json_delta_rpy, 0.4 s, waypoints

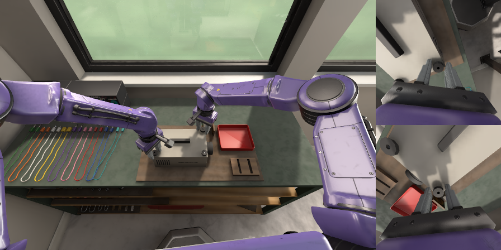R 566 -123 130, 0 0 -100, 62 79 0, 34. L 464 100 129, 0 0 -100, -74 67 0, 34. Base. Head -6 52. Camera 126 -7 727, 62 -6 -78, -10 -100 0

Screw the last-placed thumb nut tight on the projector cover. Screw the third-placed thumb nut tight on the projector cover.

{"right": {"position": {"x": 0.2, "y": 0.1, "z": -0.2}, "rotation": {"roll": 0.0, "pitch": 0.0, "yaw": 41.9}}, "left": {"position": {"x": 0.2, "y": 0.0, "z": -0.1}, "rotation": {"roll": 0.0, "pitch": 0.1, "yaw": 42.0}}}
